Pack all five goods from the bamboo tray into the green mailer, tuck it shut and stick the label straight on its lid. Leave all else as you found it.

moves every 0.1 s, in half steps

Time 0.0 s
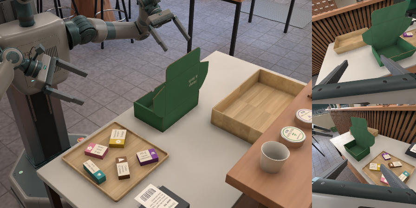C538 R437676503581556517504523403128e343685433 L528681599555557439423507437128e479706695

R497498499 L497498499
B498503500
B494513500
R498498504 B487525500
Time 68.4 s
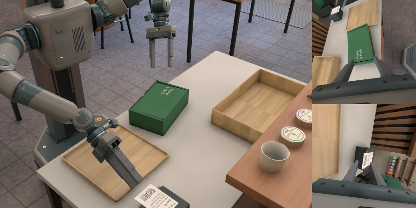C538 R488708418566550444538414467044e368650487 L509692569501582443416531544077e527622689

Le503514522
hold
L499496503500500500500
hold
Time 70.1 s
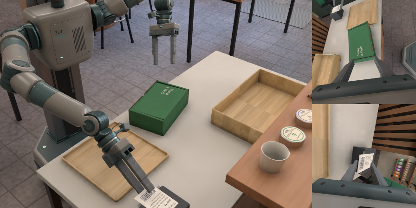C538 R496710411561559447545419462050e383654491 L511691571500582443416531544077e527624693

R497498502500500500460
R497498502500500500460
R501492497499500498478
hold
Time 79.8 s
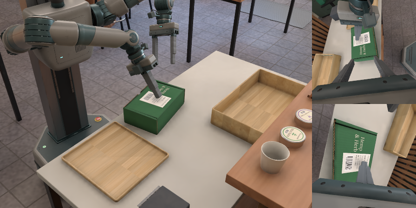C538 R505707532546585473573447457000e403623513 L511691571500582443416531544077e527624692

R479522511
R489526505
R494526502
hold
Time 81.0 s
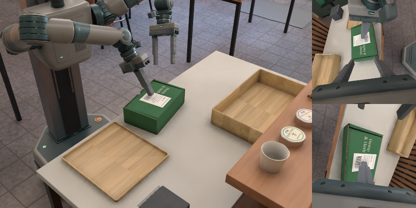C538 R497707537546585473573447457000e399620512 L511691571500582443416531544077e527624692

R477520513e499502498
R489526505
R495526503
R497518502
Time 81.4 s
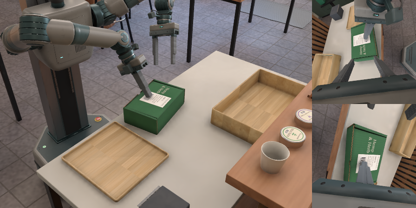C538 R495710538546585473573447457000e399621512 L511691571500582443416531544077e527624692

hold
hold
hold
hold
R494488502
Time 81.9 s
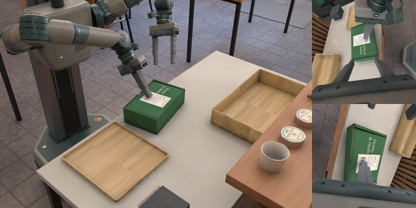C538 R495710538546584473573446458000e399621512 L511691571500582443416531544077e527624692

R491462504501500502521
R472426509
R449398509502500499540e440440503
R421394492502500499524e411438489
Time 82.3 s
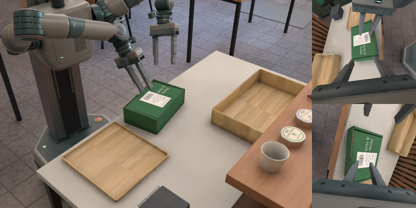C538 R491701539546585473573447457045e395616512 L511691571500582443416531544077e527624692

R402408466500500500527e387450473
R390424441e371468460
R389436429501500502511e365482457
R401448436e378490463
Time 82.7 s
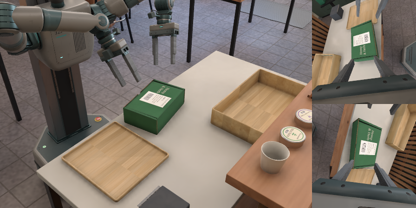C538 R477690532546585473573447457080e376609507 L511691571500582443416531544077e527624692

R421458449
R448474467
hold
hold
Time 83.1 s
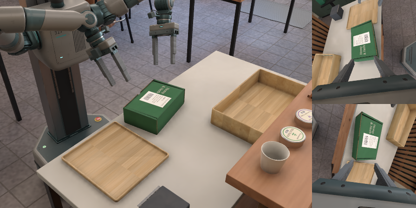C538 R467685525546585474573447457081e364609504 L511691571500582443416531544077e527624692

hold
hold
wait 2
R493518514500500500488
R489542531500500500467
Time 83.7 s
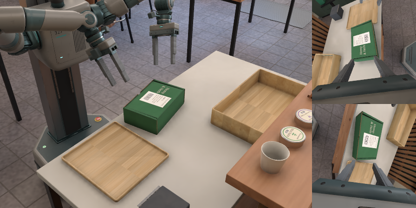C538 R467686526545585474573447457055e363609504 L511691571500582443416531544077e527624692

R486574552
R488596565500500500480e562524500
R497612569e583534503
R512616562500500500485e596544504
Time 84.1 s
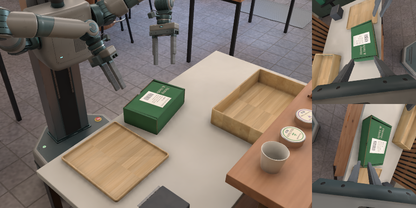C538 R466700535545585473573447457014e371612504 L511691571500582443416531544077e527624692

R529614552e606558505
R542608539500500500488e603564504
R546594530e591564505
R545576521e576556507
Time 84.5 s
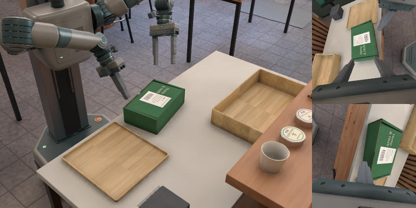C538 R472717541545585473574448457000e387620505 L511691571500582443416531544077e527624692

R542552513
R543532508501502497500
R543514508501508497500
R544506512499512498500
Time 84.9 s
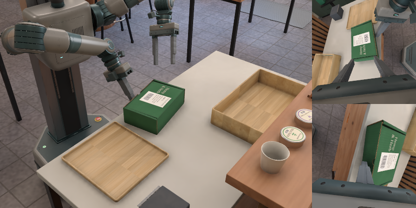C538 R478722542545585473573447456000e395626507 L511691571500582443416531544077e527624692

R543500515500518500500
R544498517500520500500
R543498518500520500500
R539498515499518498500
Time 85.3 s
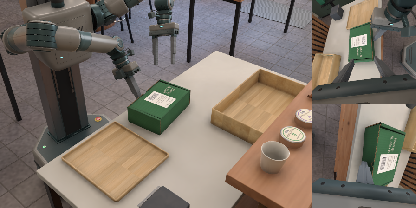C538 R486722545541585468568448448000e404627512 L511691571500582443416531544077e527624692

R527498511499514498500
R513496508e521498517
R488486515e505486511
R468472524500500500516e491474508
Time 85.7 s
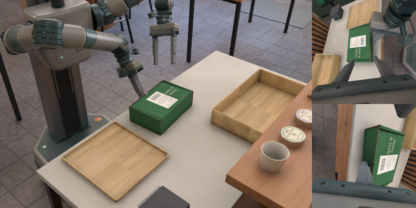C538 R489722546540585466565447445000e408626515 L511691571500582443416531544077e527624692

R445450519500500500500e466458499
R431426504500500500540e440444489
R425406477500500500526e410436475
R422392453500500500527e387436466
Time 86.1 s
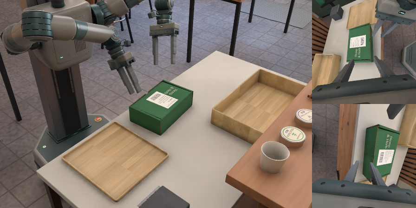C538 R479711547541585466565447445056e401619515 L511691571500582443416531544077e527624692

R423386438e372440462
R425386432500500500512e367448465
R435402440e383460471
R447420451e406472480
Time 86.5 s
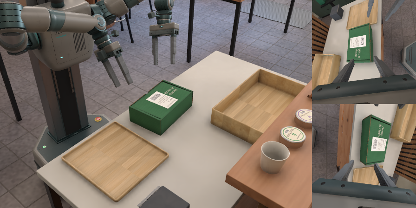C538 R468694537541585466565447446080e381610509 L511691571500582443416531544077e527624692

R466450470
R482472483
hold
hold
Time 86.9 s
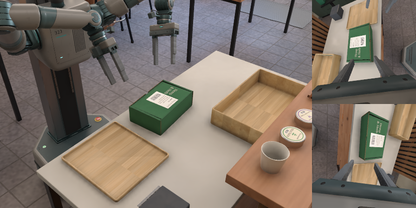C538 R465690534541585466565447446080e373608508 L511691571500582443416531544077e527624692

hold
hold
hold
hold
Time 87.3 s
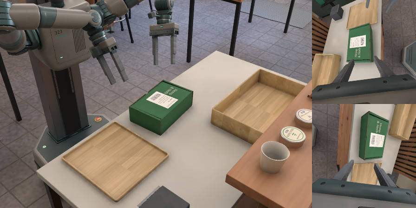C538 R465690534541585466565447446080e373607508 L511691571500582443416531544077e527624692

hold
hold
hold
hold
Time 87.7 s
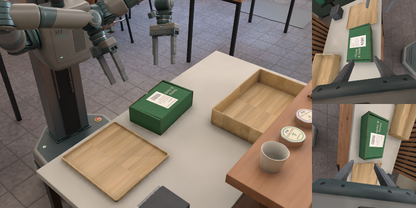C538 R465690534541585466565447446080e373607508 L511691571500582443416531544077e527624692

done
